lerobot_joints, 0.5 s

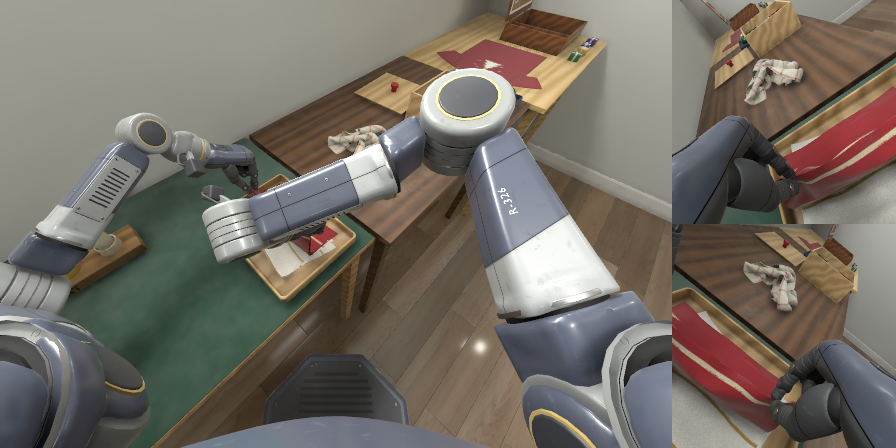R joints -16 99 -107 91 69 -104 143, 408 78 95, 13 3 -99, 80 -59 9, 0, tips 17 40 123, 21 53 124, 7 45 63, -10 43 56, -22 42 51. L joints 57 68 -72 84 89 -68 -27, 543 211 94, -1 -14 -99, -67 74 -9, 0, tips 15 -37 125, 17 -51 126, 7 -45 62, -10 -43 56, -22 -42 50. Torso joints 466. Base. Head 0 55. Camera 106 2 556, 57 0 -82, 0 -100 0
{"right_j1.pos": -16.2, "right_j2.pos": 99.0, "right_j3.pos": -106.8, "right_j4.pos": 91.0, "right_j5.pos": 69.1, "right_j6.pos": -103.8, "right_j7.pos": 143.4, "right_grip.pos": 0, "right_thumb_x.pos": 16.7, "right_thumb_y.pos": 40.0, "right_thumb_z.pos": 122.6, "right_index_x.pos": 20.5, "right_index_y.pos": 52.5, "right_index_z.pos": 124.2, "right_middle_x.pos": 6.6, "right_middle_y.pos": 45.3, "right_middle_z.pos": 63.1, "right_ring_x.pos": -9.9, "right_ring_y.pos": 43.3, "right_ring_z.pos": 56.4, "right_little_x.pos": -21.6, "right_little_y.pos": 42.0, "right_little_z.pos": 51.3, "left_j1.pos": 57.0, "left_j2.pos": 68.0, "left_j3.pos": -72.3, "left_j4.pos": 84.4, "left_j5.pos": 89.4, "left_j6.pos": -68.3, "left_j7.pos": -26.7, "left_grip.pos": 0, "left_thumb_x.pos": 15.0, "left_thumb_y.pos": -37.2, "left_thumb_z.pos": 125.4, "left_index_x.pos": 17.0, "left_index_y.pos": -51.3, "left_index_z.pos": 125.6, "left_middle_x.pos": 6.6, "left_middle_y.pos": -45.1, "left_middle_z.pos": 62.5, "left_ring_x.pos": -9.9, "left_ring_y.pos": -42.6, "left_ring_z.pos": 55.6, "left_little_x.pos": -21.9, "left_little_y.pos": -41.9, "left_little_z.pos": 50.5, "t1.pos": 465.8, "forward.pos": 0.0, "left.pos": 0.0, "turn_left.pos": 0.0, "pan.pos": 0.0, "tilt.pos": 55.0}

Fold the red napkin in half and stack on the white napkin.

{"right_j1.pos": -24.8, "right_j2.pos": 92.2, "right_j3.pos": -109.0, "right_j4.pos": 86.0, "right_j5.pos": 67.2, "right_j6.pos": -103.1, "right_j7.pos": 149.0, "right_grip.pos": 0, "right_thumb_x.pos": 17.2, "right_thumb_y.pos": 54.2, "right_thumb_z.pos": 116.8, "right_index_x.pos": 19.6, "right_index_y.pos": 38.5, "right_index_z.pos": 117.9, "right_middle_x.pos": 6.7, "right_middle_y.pos": 45.2, "right_middle_z.pos": 63.6, "right_ring_x.pos": -10.0, "right_ring_y.pos": 43.0, "right_ring_z.pos": 56.4, "right_little_x.pos": -21.1, "right_little_y.pos": 41.4, "right_little_z.pos": 52.0, "left_j1.pos": 66.4, "left_j2.pos": 61.6, "left_j3.pos": -76.3, "left_j4.pos": 88.0, "left_j5.pos": 87.2, "left_j6.pos": -69.2, "left_j7.pos": -33.1, "left_grip.pos": 0, "left_thumb_x.pos": 17.2, "left_thumb_y.pos": -61.6, "left_thumb_z.pos": 115.6, "left_index_x.pos": 21.1, "left_index_y.pos": -29.5, "left_index_z.pos": 115.7, "left_middle_x.pos": 6.6, "left_middle_y.pos": -44.8, "left_middle_z.pos": 63.1, "left_ring_x.pos": -10.0, "left_ring_y.pos": -42.4, "left_ring_z.pos": 56.2, "left_little_x.pos": -21.6, "left_little_y.pos": -41.9, "left_little_z.pos": 50.5, "t1.pos": 467.2, "forward.pos": 0.0, "left.pos": 0.0, "turn_left.pos": 0.0, "pan.pos": 0.0, "tilt.pos": 54.9}
